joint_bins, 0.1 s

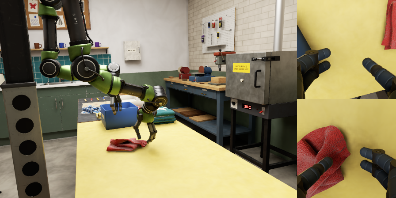R joints 8 -1 73 37 -99 54, 385 -185 850, -4 9 -100, 42 -90 -10, 44, tips 0 -31 145, 12 30 147, -12 30 147. L joints -17 -12 103 37 -100 70, 348 72 952, 10 -2 -99, -63 -78 -4, 52, tips 0 35 146, 12 -34 147, -12 -34 147. Torso joints 840. Base. Camera -111 -1113 1227, 49 86 -17, 86 -50 -4

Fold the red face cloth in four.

128 128 128 128 128 128 90 128 128 128 128 128 128 128 128 128 128 128 128 128 128 128 105 128 128 128 128 128 128 128 128 128 128 128 128 128
